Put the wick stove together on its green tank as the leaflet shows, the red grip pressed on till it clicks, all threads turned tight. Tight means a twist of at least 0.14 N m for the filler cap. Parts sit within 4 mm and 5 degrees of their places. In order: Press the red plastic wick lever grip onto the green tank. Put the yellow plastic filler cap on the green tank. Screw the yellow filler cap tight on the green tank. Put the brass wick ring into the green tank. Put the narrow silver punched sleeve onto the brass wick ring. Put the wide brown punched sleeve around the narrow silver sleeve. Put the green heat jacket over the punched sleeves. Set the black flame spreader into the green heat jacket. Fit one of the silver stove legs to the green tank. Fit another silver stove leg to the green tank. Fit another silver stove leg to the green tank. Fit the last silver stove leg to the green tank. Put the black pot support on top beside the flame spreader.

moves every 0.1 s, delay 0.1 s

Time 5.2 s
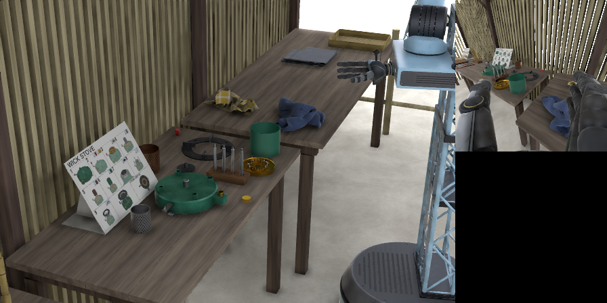C525 R639773999402508481482509598152t500408676i530590678m500590678r470590678e726655999

hold
R500495500e492494501
R500488500e482487502
R499476500e483474498
R499463499e491463492
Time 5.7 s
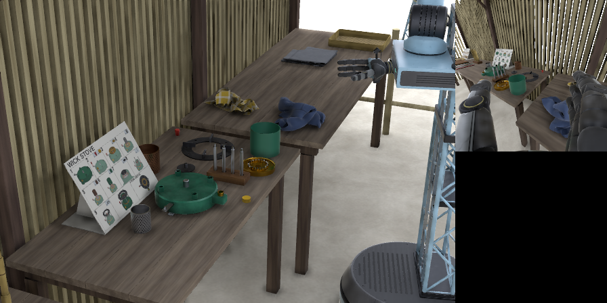C525 R639770999402508481482509598152t500408676i530590678m500590678r470590678e723652999

R501453500e496455487
R501449500
R500449500
R500448500
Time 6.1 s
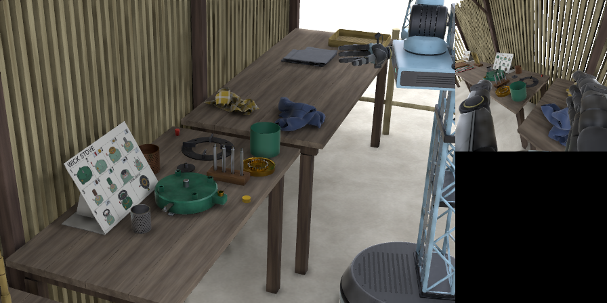C525 R639751999402508481482509598152t500408676i530590678m500590678r470590678e720635999

R500448500
R500448499
R499449500
R500451500
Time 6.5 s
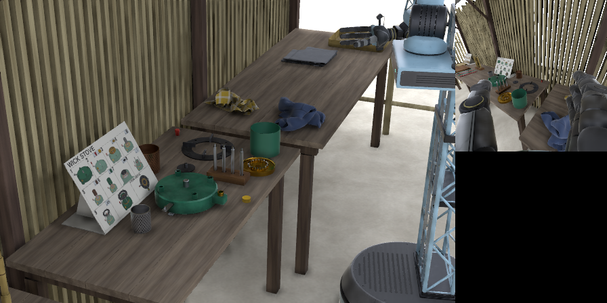C525 R639729999402508481482509598152t500408676i530590678m500590678r470590678e718614999

R500460500
R500472500
R500485500
hold
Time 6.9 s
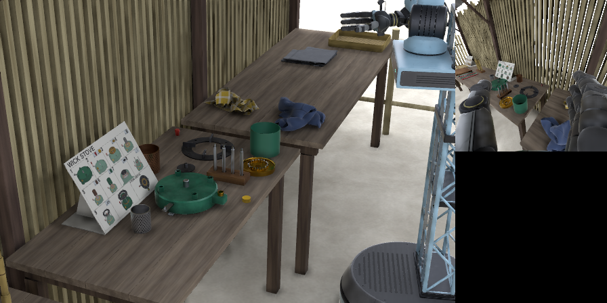C525 R639714999402508481482509598152t500408676i530590678m500590678r470590678e716600999

hold
R500500500
B505500500
B516500500
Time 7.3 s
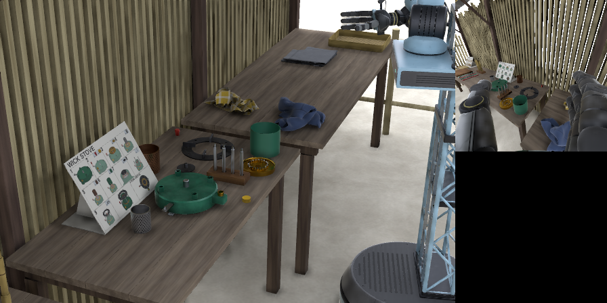C525 R639713999402508481482509598152t500408676i530590678m500590678r470590678e716600999

B531500500
B545500500
B555500499
B558500499
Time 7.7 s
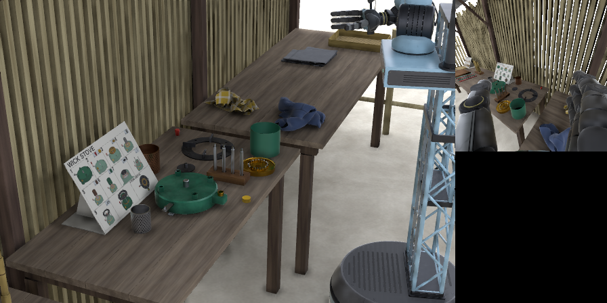C525 R625713999402507481482509598152t500408676i530590678m500590678r470590678e705600999

B557500499
B550500500
B539500500
B524500500
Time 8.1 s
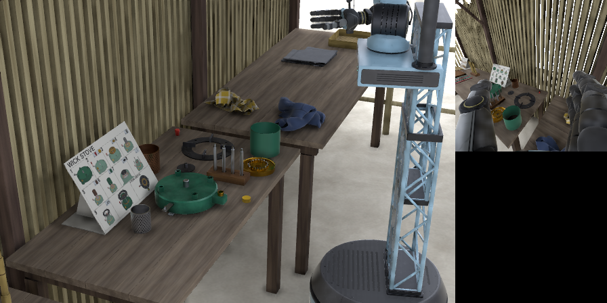C525 R602714999402508481482509598152t500408676i530590678m500590678r470590678e682600999

hold
hold
hold
hold
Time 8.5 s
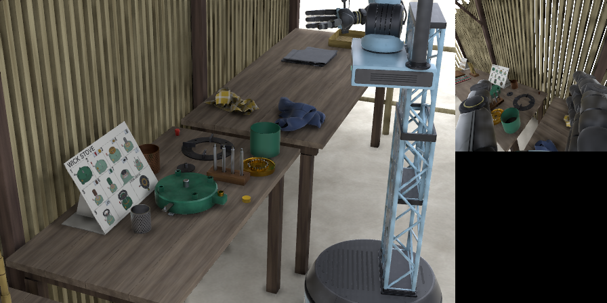C525 R599713999402507481482509598152t500408676i530590678m500590678r470590678e676600999

hold
hold
hold
hold
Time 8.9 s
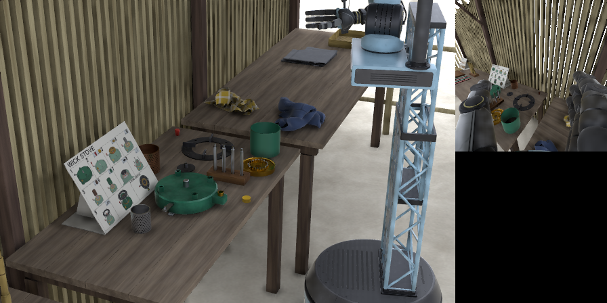C525 R599713999402508481482509598152t500408676i530590678m500590678r470590678e676600999

hold
Ri500501499r500501499
Ri500509496r500509496
Ri500517491r500517491
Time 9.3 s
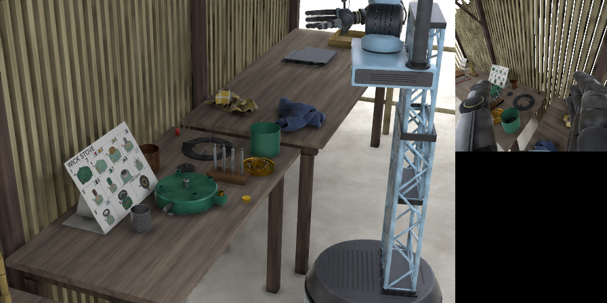C525 R599713999402508481482509598152t500408676i530591678m500590678r470591678e676600999

Ri500524487r500524487
Ri500519488r500519488
Ri500516489r500516489
Ri500512490r500512490
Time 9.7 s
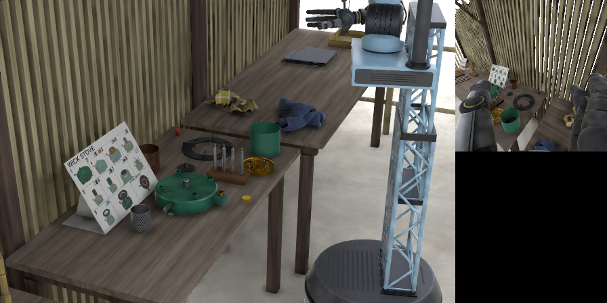C525 R599713999402508481482509598152t500407676i530614665m500590678r470614665e676600999

Ri500508493r500508493
Ri500505496r500505496
R497500499t500503500m500498500
R490501499500501498500t500506500m500494500
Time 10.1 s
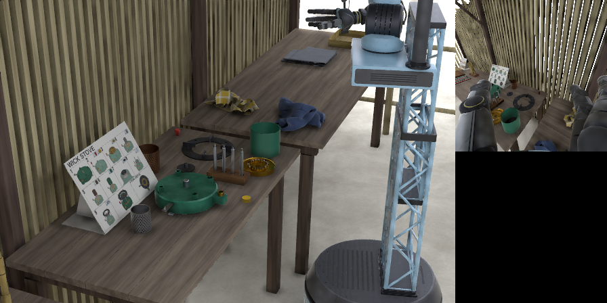C525 R599713999402508481482509598152t500407676i530624657m500590678r470624657e676600999

R479502498500502496500t500509500m500491500
R463503496499504493500t500510500m500490500
R451504495499505490500t500510499m500490499
R445504494500506489500t500509499m500489499
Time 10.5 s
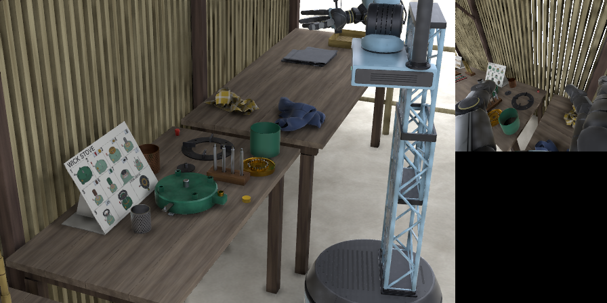C525 R588715999402514485486511598138t500418676i530624657m500579679r470624657e671597999

R444504494500507488500t500507500m500489500
R444504494499507488500t500506500m500489500
R443503494499507488500t500506500m500489500
R442502495500507488500t500507500m500489500
